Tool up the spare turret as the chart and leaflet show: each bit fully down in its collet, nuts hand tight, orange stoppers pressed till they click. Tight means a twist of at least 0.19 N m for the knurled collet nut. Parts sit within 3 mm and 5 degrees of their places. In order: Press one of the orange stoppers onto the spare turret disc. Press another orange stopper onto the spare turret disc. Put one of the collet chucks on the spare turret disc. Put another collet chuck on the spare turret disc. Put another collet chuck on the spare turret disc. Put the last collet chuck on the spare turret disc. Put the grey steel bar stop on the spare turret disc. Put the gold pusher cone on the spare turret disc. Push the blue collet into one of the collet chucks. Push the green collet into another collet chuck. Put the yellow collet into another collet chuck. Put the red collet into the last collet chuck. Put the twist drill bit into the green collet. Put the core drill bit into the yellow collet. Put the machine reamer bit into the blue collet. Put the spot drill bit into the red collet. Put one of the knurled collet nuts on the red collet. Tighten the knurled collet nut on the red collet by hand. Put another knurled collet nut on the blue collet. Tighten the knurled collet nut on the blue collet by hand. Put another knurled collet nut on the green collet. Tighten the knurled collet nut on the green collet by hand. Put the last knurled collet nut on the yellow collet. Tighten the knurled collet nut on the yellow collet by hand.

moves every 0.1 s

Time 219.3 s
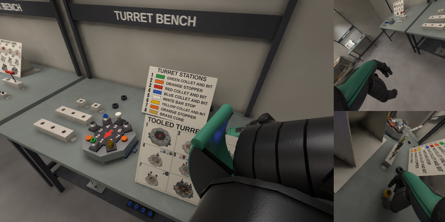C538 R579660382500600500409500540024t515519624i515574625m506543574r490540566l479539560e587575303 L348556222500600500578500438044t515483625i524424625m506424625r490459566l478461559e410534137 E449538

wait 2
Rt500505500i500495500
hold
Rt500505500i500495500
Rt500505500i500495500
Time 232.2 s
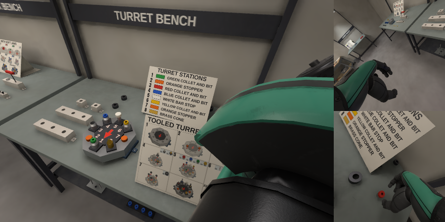C538 R576649405500600500488500599025t515519624i515574625m507544574r490540566l478539560e585539325 L348556222500600500578500438044t515483625i524424625m506424625r490459566l478461559e410534137 E449538

R500500501
hold
hold
R500506501
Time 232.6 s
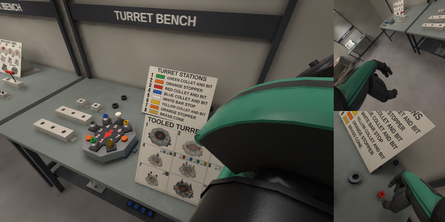C538 R576649405500600500488500599025t515519624i515574625m507544574r490540566l478539560e585539325 L348556222500600500578500438044t515483625i524424625m506424625r490459566l478461559e410533137 E449538

R499515503
R499519503
R499518503
R500516502
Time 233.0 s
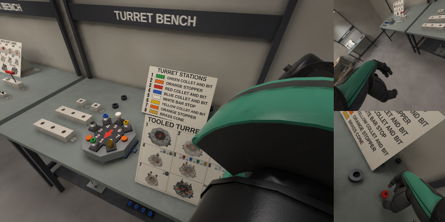C538 R576657406500600500488500599025t515519624i515574625m507544574r490540566l478539560e578542330 L348556222500600500578500438044t515483625i524424625m506424625r490459566l478461559e410533137 E449538

R500514501
R501509501500501499500
R501504500
hold
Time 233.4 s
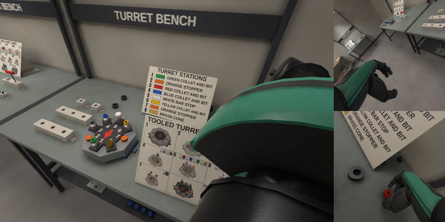C538 R576660406500600500489500599025t515519624i515574625m507544574r490540566l478539560e573544334 L348556222500600500578500438044t515483625i524424625m506424625r490459566l478461559e410533137 E449538

hold
hold
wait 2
R499500500
hold
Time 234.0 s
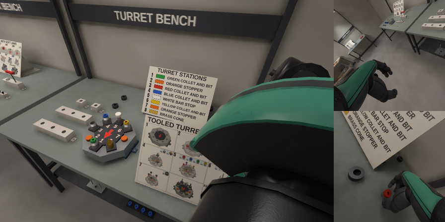C538 R576660406501600500489500599025t515519624i515574625m507544574r490540566l478539560e573544334 L348556222500600500578500438044t515483625i524424625m506424625r490459566l478461559e410533137 E449538

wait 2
Rt500504500i500495500
Rt500505500i500494500
Rt500505500
Rt500505500i500494500
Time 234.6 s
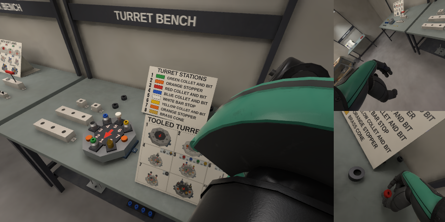C538 R576660406501600500489500599018t515524624i515569626m507544574r490540566l478539560e573544334 L348556222500600500578500438044t515483625i524424625m506424625r490459566l478461559e410533137 E449538

Rt500504500i500494500
Rt500504500i500494500
Rt500504500i501494500
Rt500501500i500498500
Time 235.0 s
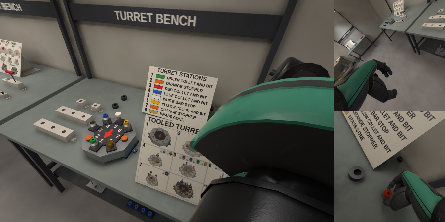C538 R576660406501600500489500599012t515527625i515564626m507544574r490540566l478539560e573544334 L348556222500600500578500438044t515483625i524424625m506424625r490459566l478461559e410533137 E449538

Rt501506499i501493498m500500499r500500499l501500499
Rt501511497i502489496m500500497r500500497l501500497
R500497499t501513496i502487495
R500487499t501513496i502488496m500500497r500500497l501500497
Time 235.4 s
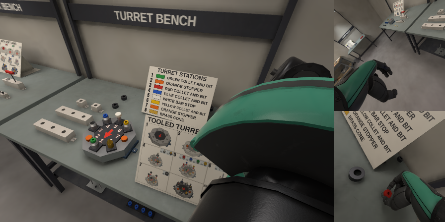C538 R575660406501600500489500599010t515528624i516562625m507544572r490540564l479539558e574544333 L348556222500600500578500438044t515483625i524424625m506424625r490459566l478461559e410534137 E449538

R501474500t501514496i502487496m500500497r500500497l501500497
R501462499m500500497r500500497e530479478 Le500501500
R500455499m500500497r500500497l500500498e529477475 Le500500500
R500454499m500500497r500500497l500500498e524478476 Le500501500
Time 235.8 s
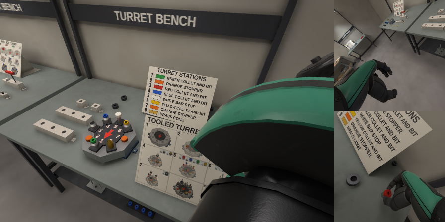C538 R576644407501600500489500599010t515528624i516562625m507544568r490540560l479539554e584537325 L348557222500600500578500438044t515483625i524424625m506424625r490459566l478461559e410534137 E449538

R498460499
R498471499m500500497r500501498l500501498
R498482500
R499492500m500500497r500501498
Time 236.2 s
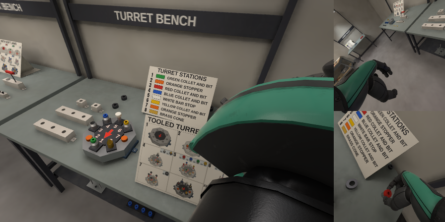C538 R576633406501600500489500599010t515528624i516562625m507544565r491541558l479540552e590531318 L348556222500600500578500438044t515483625i524424625m506424625r490459566l478461559e410534137 E449538

hold
Rt502514497m500501498r499501499l500501499
hold
B501500500
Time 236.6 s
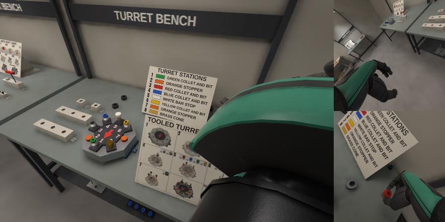C538 R576633406501600500489500599011t515528624i516562625m507545562r490541557l478541551e591531318 L348556222500600500578500438044t515483625i524424625m506424625r490459566l478461559e410534137 E449538

Rr500502499l500501499 B507502500
B516504500
B526507500
B533509501
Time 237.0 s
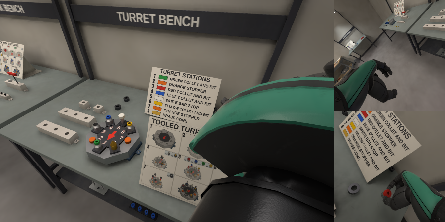C538 R575633406500600500489500599011t515528625i516562625m507545562r490543556l478542551e591531318 L348556222499600500578501438044t515483625i524424625m506424625r490459566l478461559e410534137 E449538

B538510501
B539510501
B537510500
B532509500
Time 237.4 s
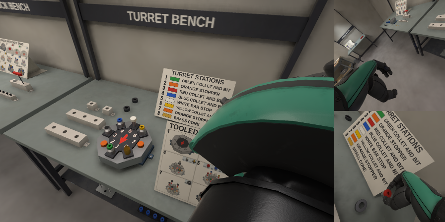C538 R576633406501600500489500599011t515528625i516562625m507545562r490543556l478542551e592531317 L348557221500600500578500438044t515483625i524424625m506424625r490459566l478461559e411534136 E449538

B524506500
B514504501
hold
hold
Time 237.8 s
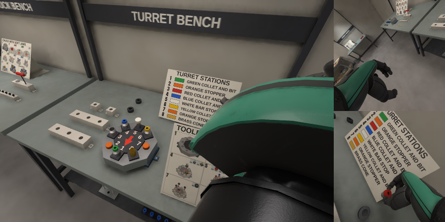C538 R576633406501600500489500599011t515528625i516562625m507545562r490543556l478542551e592531317 L348557221500600500578500438044t515483625i524424625m506424625r490459566l478461559e411534136 E449538

hold
hold
hold
hold
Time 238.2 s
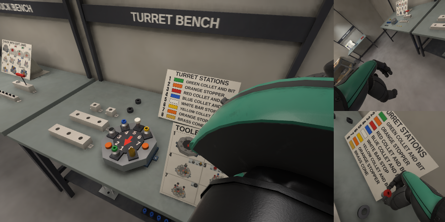C538 R576633406501600500489500599011t515528625i516562625m507545562r490543556l478542551e591531318 L348556222500600500578500438044t515483625i524424625m506424625r490459566l478461559e410534137 E449538

hold
hold
hold
R487498499500499500500
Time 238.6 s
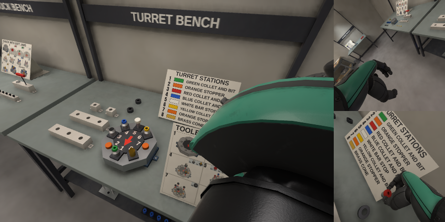C538 R575633406501600500489500599011t515528625i516562625m507545562r490543556l478542551e590531318 L348556222500600500578500438044t515483625i524424625m506424625r490459566l478461559e410534137 E449538

R472496498500497500500
R457495497500496500500
R449494496500495500500
R444493496500495500500
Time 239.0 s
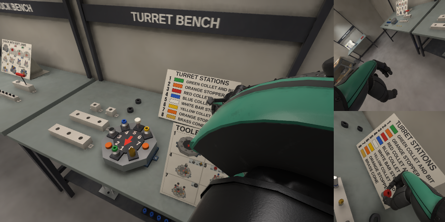C538 R557631405501600500483500598011t515528625i516562625m507545562r490543556l478542551e590531319 L348556222500600500578500438044t515483625i524424625m506424625r490459566l478461559e410534137 E449538

R445493496500495500500
R445493496500494501500
R446494496500494501500
R445494496500494500500
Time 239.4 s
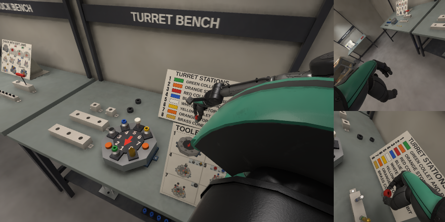C538 R537628403500600500476500597011t515528625i516562625m507545562r490543556l478542551e586534323 L348556222500600500578500438044t515483625i524424625m506424625r490459566l478461559e410534137 E449538

R445494496500495500500
R445493496500495500500
R445493496500495500500
R445493495500494501500
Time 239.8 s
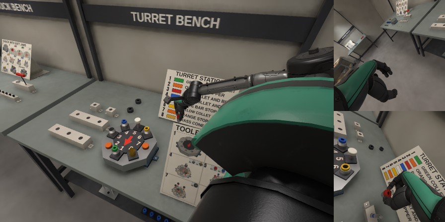C538 R511625401500600500468500595011t515528625i516562625m507545562r490543556l478542551e579537330 L348556222500600500578500438044t515483625i524424625m506424625r490459566l478461559e410534137 E449538

R445493495500494500500
R445493496500495500500
R445493496500495500500
R446494496500494500500
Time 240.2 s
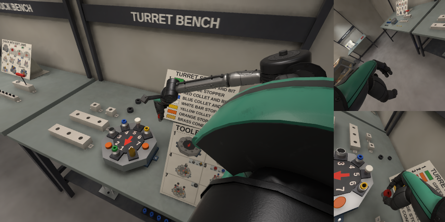C538 R489623399500600500460500592011t515528625i516562625m507545562r490543556l478542551e568540337 L348556222500600500578500438044t515483625i524424625m506424625r490459566l478461559e410534137 E449538

R445493496500494500500e466504516
R445493496500495501500
R445492496501495501500
R446495495500494500500
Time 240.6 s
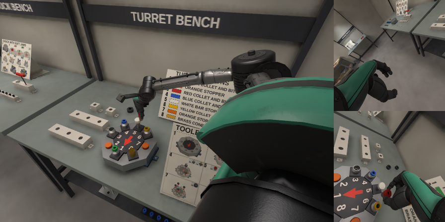C538 R466620398500600500453500588011t515528625i516562625m507545562r490543556l478542551e553542343 L348556222500600500578500438044t515483625i524424625m506424625r490459566l478461559e410534137 E449538

R445495495500492500500
R445498496500492500500
R446501496501492501500
R449509496501494501500
